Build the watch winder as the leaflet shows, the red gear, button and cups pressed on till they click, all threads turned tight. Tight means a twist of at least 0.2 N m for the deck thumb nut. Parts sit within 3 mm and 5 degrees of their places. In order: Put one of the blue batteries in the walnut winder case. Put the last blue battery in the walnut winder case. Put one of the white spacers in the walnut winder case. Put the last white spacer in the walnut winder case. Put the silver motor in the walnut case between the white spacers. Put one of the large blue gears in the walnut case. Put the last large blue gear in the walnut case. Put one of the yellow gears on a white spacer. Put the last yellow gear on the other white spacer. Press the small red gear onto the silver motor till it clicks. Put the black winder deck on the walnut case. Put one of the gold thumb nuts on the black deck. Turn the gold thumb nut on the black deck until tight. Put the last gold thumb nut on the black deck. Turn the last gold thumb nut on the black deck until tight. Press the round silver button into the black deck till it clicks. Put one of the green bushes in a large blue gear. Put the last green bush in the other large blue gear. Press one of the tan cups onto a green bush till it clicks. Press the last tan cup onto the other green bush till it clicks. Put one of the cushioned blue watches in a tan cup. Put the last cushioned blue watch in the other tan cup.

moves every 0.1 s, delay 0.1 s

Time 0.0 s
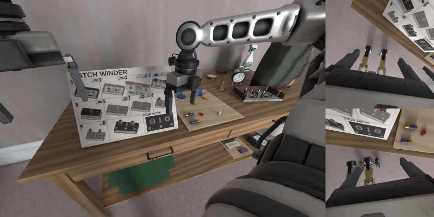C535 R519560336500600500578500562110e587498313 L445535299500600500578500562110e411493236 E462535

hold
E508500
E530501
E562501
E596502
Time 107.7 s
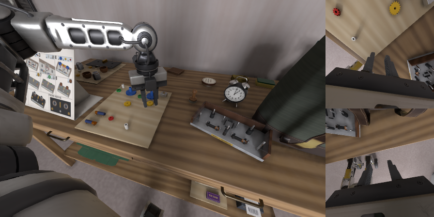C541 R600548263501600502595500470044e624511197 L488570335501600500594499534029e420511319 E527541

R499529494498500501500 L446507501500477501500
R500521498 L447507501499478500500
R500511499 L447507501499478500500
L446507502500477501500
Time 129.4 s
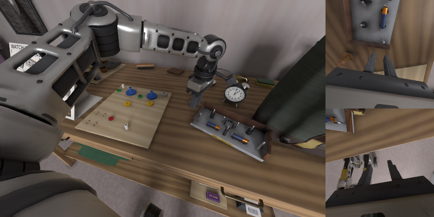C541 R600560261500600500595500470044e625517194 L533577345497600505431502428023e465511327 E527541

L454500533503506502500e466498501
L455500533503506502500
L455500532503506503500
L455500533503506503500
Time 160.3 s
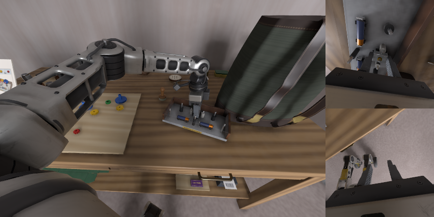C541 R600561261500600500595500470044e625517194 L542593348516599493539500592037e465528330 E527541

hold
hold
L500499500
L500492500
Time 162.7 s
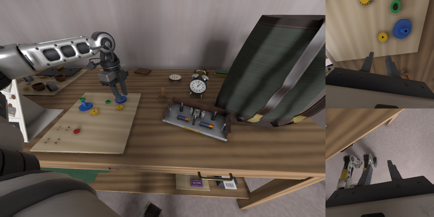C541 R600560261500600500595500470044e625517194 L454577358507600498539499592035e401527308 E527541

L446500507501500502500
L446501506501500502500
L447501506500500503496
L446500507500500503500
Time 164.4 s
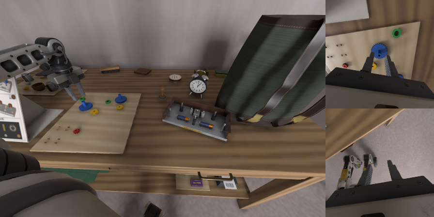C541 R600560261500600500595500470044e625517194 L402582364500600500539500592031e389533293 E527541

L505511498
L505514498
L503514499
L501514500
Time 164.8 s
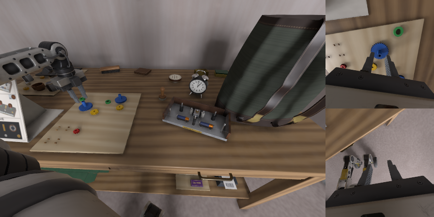C541 R600560261500600500595500470044e625517194 L404586363500600500539500592031e389533292 E527541

L500514501
L500513500
L500511500
L500506500
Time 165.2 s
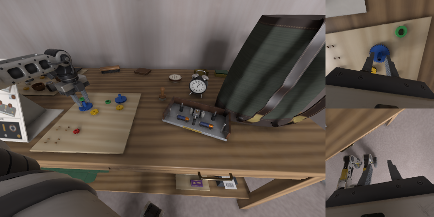C541 R600560261500600500595500470044e625517194 L404592363500600500539500592031e389533292 E527541

L500502500
hold
L500500500500500501478
hold
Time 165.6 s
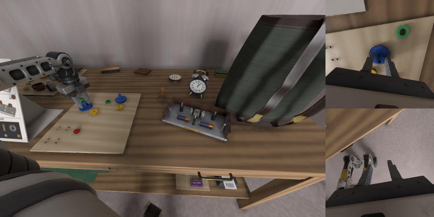C541 R600560261500600500595500470044e625517194 L404593363500600500539500592031e389533292 E527541

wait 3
L500500500500500500495
hold
hold
L502492500
L508483499
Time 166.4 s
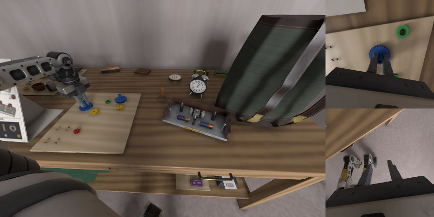C541 R600560261500600500595500470044e625517194 L404593363499600500539500592014e389533293 E527541

L524479498
L540480497
L551485497
L555490497
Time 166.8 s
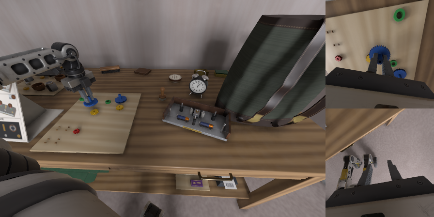C541 R600560261500600500595500470044e625517194 L416585362499600501539500592014e390533294 E527541

L556494496
L556494496
L556494496e520492523
L557494496e522490524
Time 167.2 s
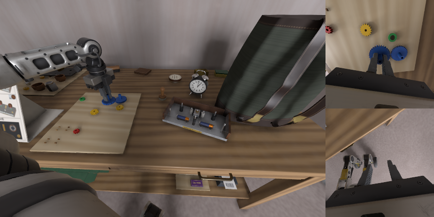C541 R600560261500600500595500470044e625517194 L441582361499600500539500592014e395531302 E527541

L557493496
L556494496
L556494496
L556494496
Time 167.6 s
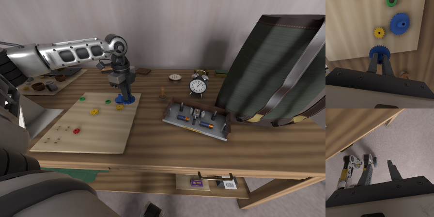C541 R600560261500600500595500470044e625517194 L465579359499600500539500592014e406527313 E527541

L556493496
L556493496e540490520
L556493496500501499500e543490518
L556494496e544493515
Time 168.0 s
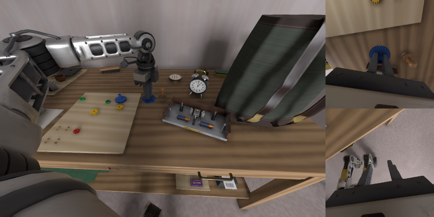C541 R600560261500600500595500470044e625517194 L489576357499600500539500592014e423524323 E527541

L556494496e546494512
L556494497
L555495497
L550499496
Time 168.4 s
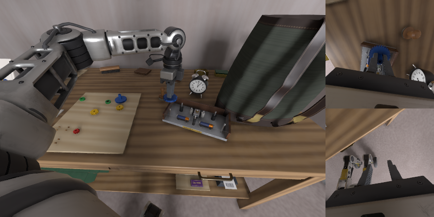C541 R600560261500600500595500470044e625517194 L514574356500600500540500592014e444521329 E527541

L531505497
L512509499
L501509501
L499506501
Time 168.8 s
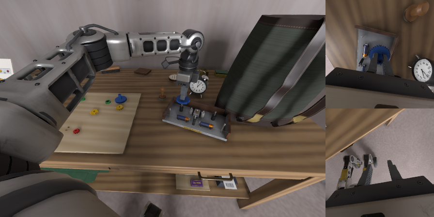C541 R600560261500600500595500470044e625517194 L525576355500600500540500592014e457521330 E527541

L499503500
L500502500
L500501500
hold
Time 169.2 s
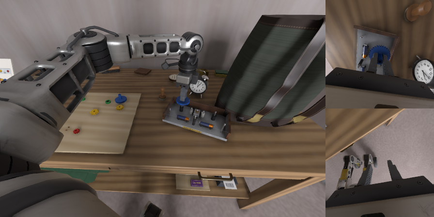C541 R600560261500600500595500470044e625517194 L525577355500600500540500592014e457522330 E527541

hold
L500502501
L500504501
L500506501
L500506500
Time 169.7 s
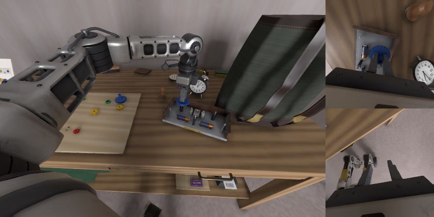C541 R600560261500600500595500470044e625517194 L525579355500600500540500592014e457523330 E527541

L500506500
L500505500
L500503500
hold
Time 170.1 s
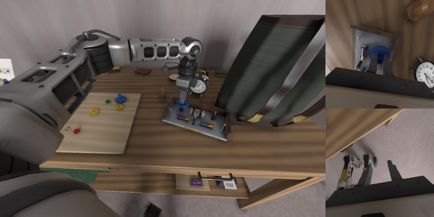C541 R600560261500600500595500470044e625517194 L525581355500600500540500592014e457524330 E527541

hold
L500505500
L500510500
L500513500
L500511500500500500510
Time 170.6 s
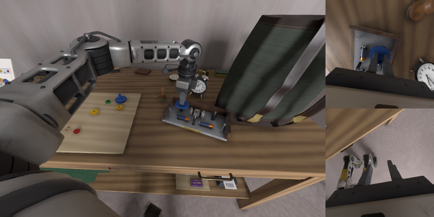C541 R600560261500600500595500470044e625517194 L525583355500600500540500592014e457525330 E527541

L500506500500500500509
L500502500
hold
L500499500
L500492500
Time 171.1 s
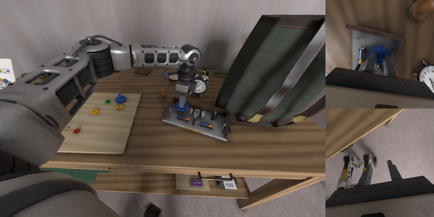C541 R600560261500600500595500470044e625517194 L525586355500600500540500592023e457527330 E527541

L499484500
L496477501500498500500
L490474503500495499500
L474483507501485498500
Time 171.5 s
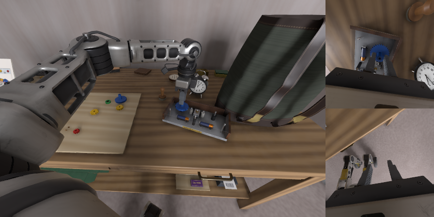C541 R600560261500600500595500470044e625517194 L524580355500600500539500592023e456524330 E527541

L458494512501475497503
L449500515501470497500e452498494
L448500516501469497500
L448500515501469497500
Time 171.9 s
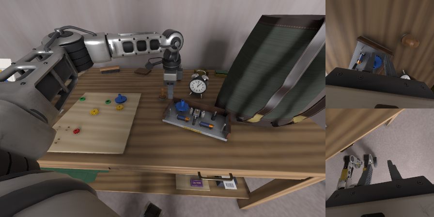C541 R600560261500600500595500470044e625517194 L508576360504600502508498600026e441522329 E527541

L448500516501470497500
L448500516502470497500
L447500516502470497503
L447500515501470497500
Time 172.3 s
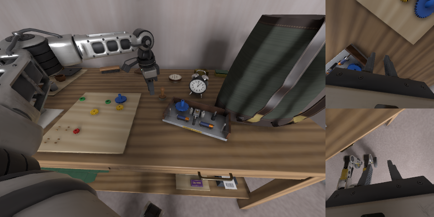C541 R600560261500600500595500470044e625517194 L486576367507600507463496593026e422523323 E527541

L447500516501470497500
L448500516501470497500
L449500515502470497500e476503482
L453503514502472497500e480501483
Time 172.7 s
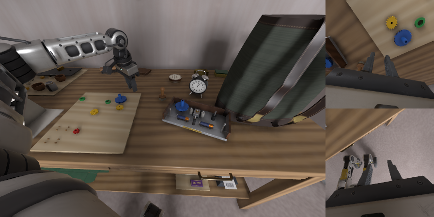C541 R600560261500600500595500470044e625517194 L463576373508599512426498567029e409526315 E527541

L460506512501477497500
L476509507500487499500
L492511502
L500510500
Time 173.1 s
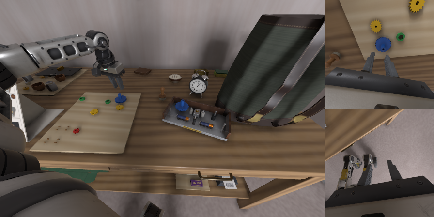C541 R600560261500600500595500470044e625517194 L447578378507599516408500539029e402527310 E527541

L500506500
L500503500
L500502500
hold
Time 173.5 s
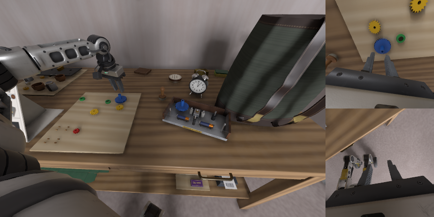C541 R600560261500600500595500470044e625517194 L446581378507599516408500539029e402528310 E527541

hold
hold
L498505502
L496511503
L496514502
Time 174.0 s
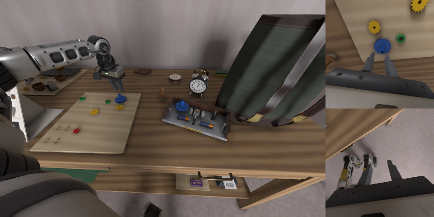C541 R600560261500600500595500470044e625517194 L446582378507599516408500539029e402528310 E527541

L498515501501500499500
L499515501
L499514500500500500500
L500513500
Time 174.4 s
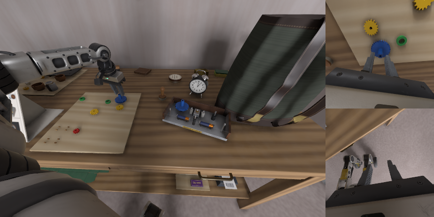C541 R600560261500600500595500470044e625517194 L445588379507598516408500539029e402530310 E527541

L500511500
L500507500
hold
hold
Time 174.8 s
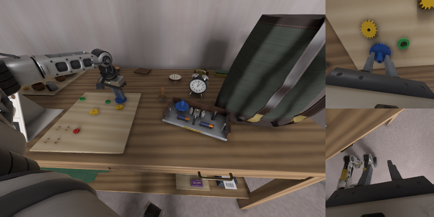C541 R600560261500600500595500470044e625517194 L445593379507598516408500539029e402530310 E527541

L500500500500500500480
hold
hold
hold
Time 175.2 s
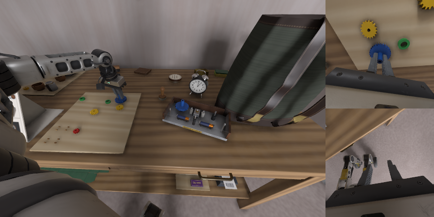C541 R600560261500600500595500470044e625517194 L445593379507598516408500539013e402530310 E527541

hold
L500500500500500500495
L500500500500500500504
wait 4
L500492500
L500482500
L500468500
L503459499
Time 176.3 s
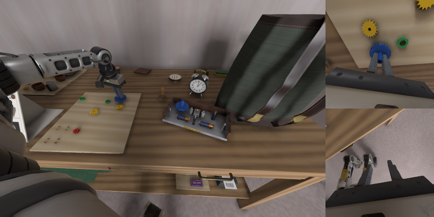C541 R600560261500600500595500470044e625517194 L445589379507598516408500539013e402530310 E527541

L514458495
L528464491
L540478487
L548491484e516491513
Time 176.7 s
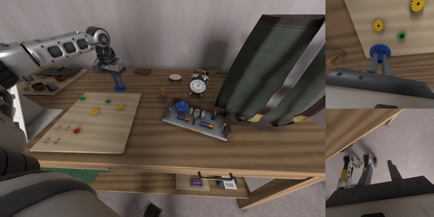C541 R600560261500600500595500470044e625517194 L451572377507598516408500539013e404526311 E527541

L551498484e519491514
L551500484e522491515
L550501483
L551500483
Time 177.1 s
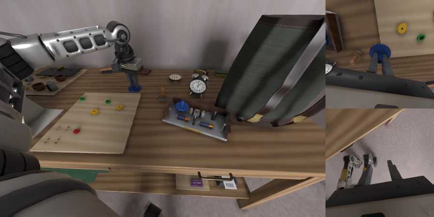C541 R600560261500600500595500470044e625517194 L472570370507598516408500539013e412523317 E527541

L551500483
L551500483
L550500483
L550500483
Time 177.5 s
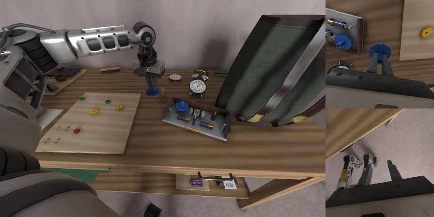C541 R600560261500600500595500470044e625517194 L494570363507598516408500539013e425521324 E527541

L551500484e541492510
L551500484
L551499483
L550500483
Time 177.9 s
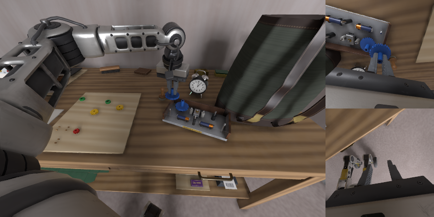C541 R600560261500600500595500470044e625517194 L516570356507598516408500539013e442518328 E527541

L550500483
L551500483
L551500484
L550501484
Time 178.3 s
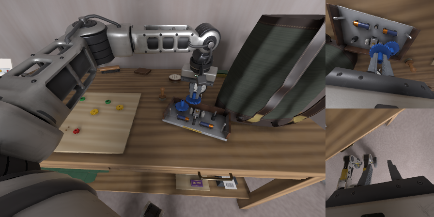C541 R600560261500600500595500470044e625517194 L538570348507599516408500539013e463517329 E527541

L546506485
L539511487
L522513493
L507512497
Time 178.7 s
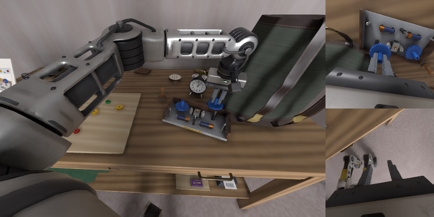C541 R600560261500600500595500470044e625517194 L557573342507599516408500539013e482519324 E527541

L500508500
L499505501
L500503501
L500502500
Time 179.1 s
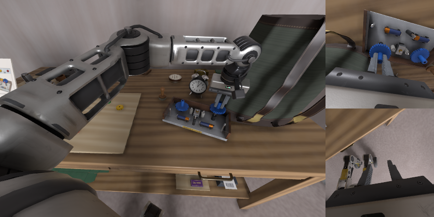C541 R600560261500600500595500470044e625517194 L559577341507598516408500539013e484521324 E527541

hold
hold
hold
L499503500
L499507500
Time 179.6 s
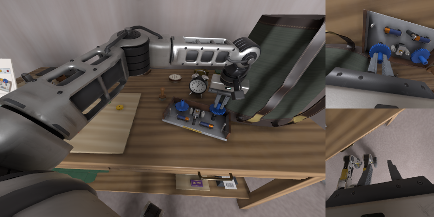C541 R600560261500600500595500470044e625517194 L559577341507598516408500539013e484521324 E527541

L500508500
L500507500
L500504500
hold
